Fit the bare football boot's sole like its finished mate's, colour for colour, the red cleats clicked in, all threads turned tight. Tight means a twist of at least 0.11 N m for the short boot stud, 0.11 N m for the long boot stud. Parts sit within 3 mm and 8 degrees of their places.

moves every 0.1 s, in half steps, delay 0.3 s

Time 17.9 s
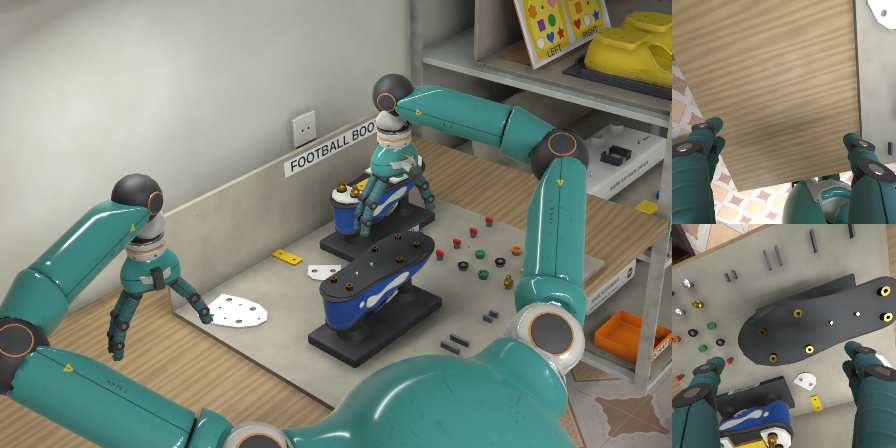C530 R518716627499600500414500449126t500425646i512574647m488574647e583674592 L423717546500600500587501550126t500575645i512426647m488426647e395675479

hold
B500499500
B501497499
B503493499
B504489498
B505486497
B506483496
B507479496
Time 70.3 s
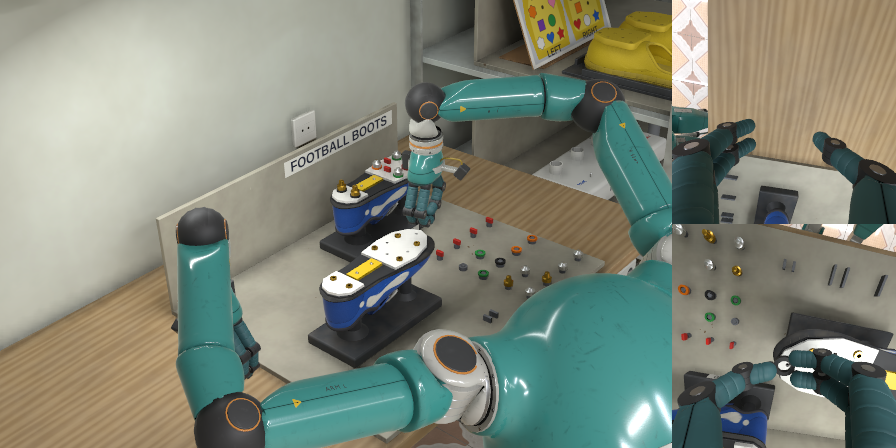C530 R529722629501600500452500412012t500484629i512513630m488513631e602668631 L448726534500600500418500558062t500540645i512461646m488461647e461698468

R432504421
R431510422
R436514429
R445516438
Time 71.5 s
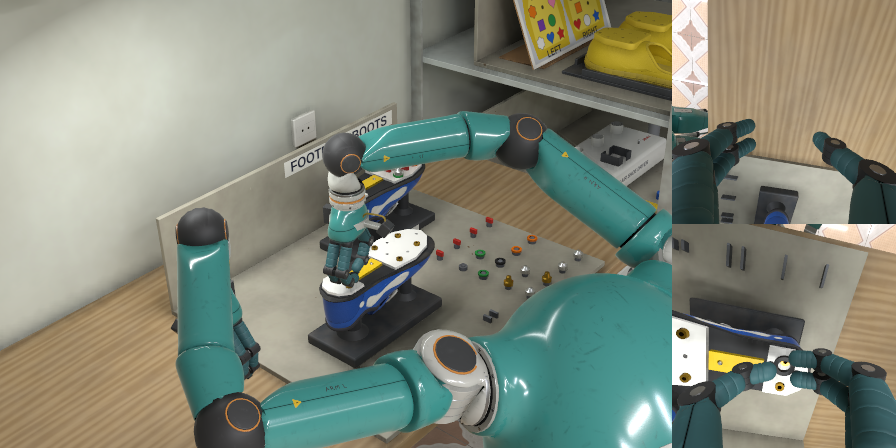C530 R497727592501600500452500412012t500484629i512513630m488513631e570673608 L448726534500600500418500558062t500540645i512461646m488461647e461698468

hold
R495510504
R491520506
R492520504
R496510502
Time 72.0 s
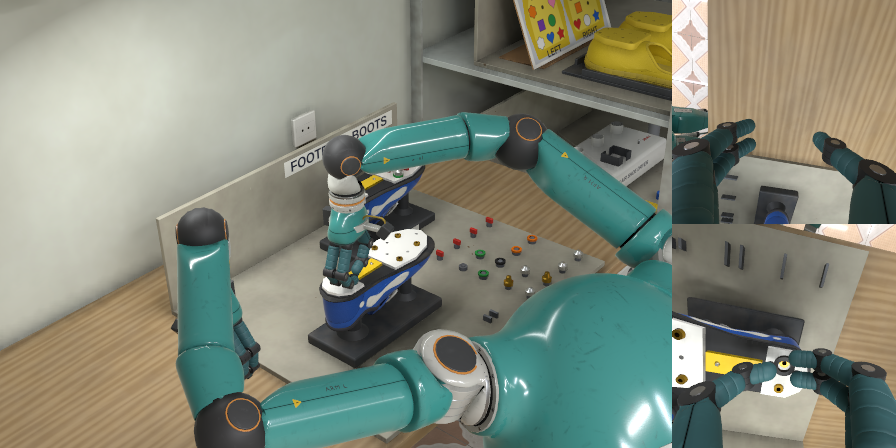C530 R497729593500600500452500412012t500484629i512513630m488513631e570673608 L448726534500600500418500558062t500540645i512461646m488461647e461698468

R500504500
R500504500
R500504500
hold
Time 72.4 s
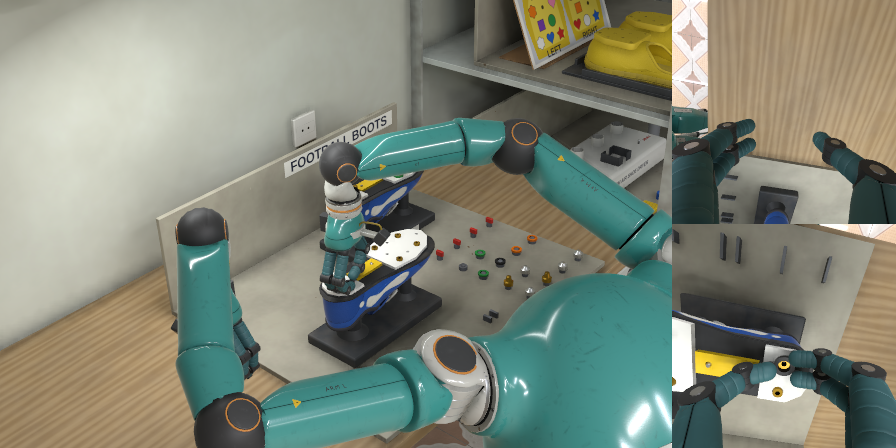C530 R496732593500600500452500412012t500484629i512513630m488513631e569675609 L448726534500600500418500558062t500540645i512461646m488461647e461698468

hold
hold
Rt500502500i500499500m500498499
Rt500500501i500499500m500499500
Rt500498500i500502500m500502500
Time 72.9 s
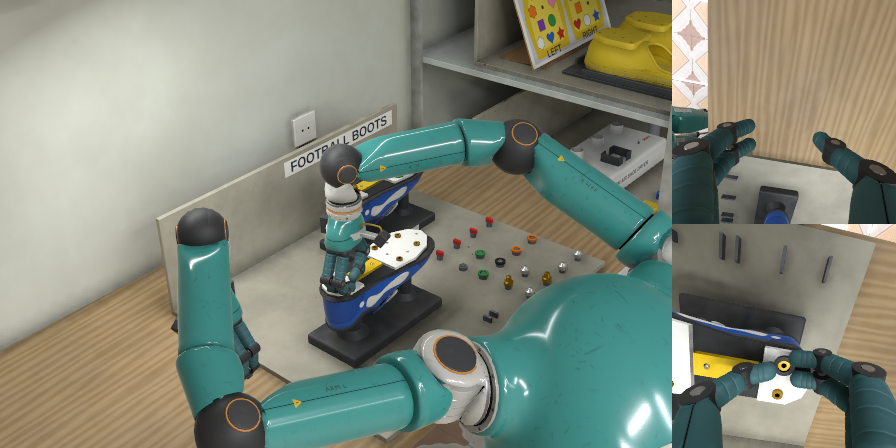C530 R496732593500600500452500412012t500484629i512513630m488513631e569675609 L448726534500600500418500558062t500540645i512461646m488461647e461698468

Rt500497500i500503500m500503500
Rt500495499i500506500m500506500
Ri500506500m500506500
Rt500498500
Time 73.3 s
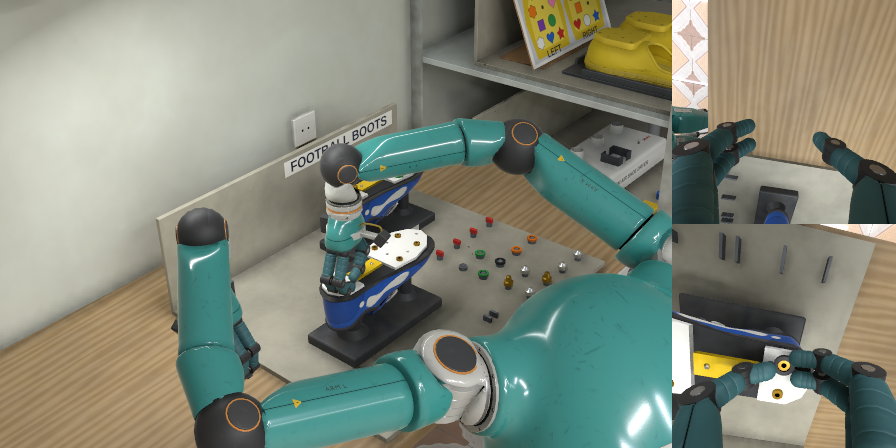C530 R496732593500600500452500412013t500483630i512513630m488514631e569675609 L448726534500600500418500558062t500540645i512461646m488461647e461698468

hold
hold
hold
hold
